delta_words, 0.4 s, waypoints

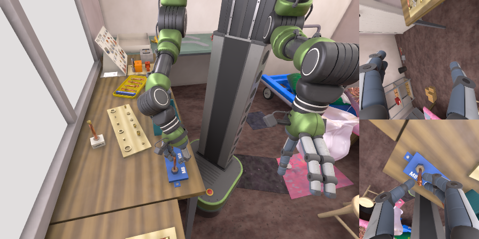R -5 505 369, 4 100 1, -83 2 56, 17, tips 0 -18 145, 12 15 146, -12 17 147. L 261 329 194, -13 70 -70, 13 71 69, 126, tips 0 75 145, 12 -74 147, -12 -74 147. Base. Camera 601, 1 65 76, 100 -1 0

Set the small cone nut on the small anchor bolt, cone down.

R left 18 up 86 away 10 ccw 6 open 1t500499500i500500500m500499500 L right 0 B500500500
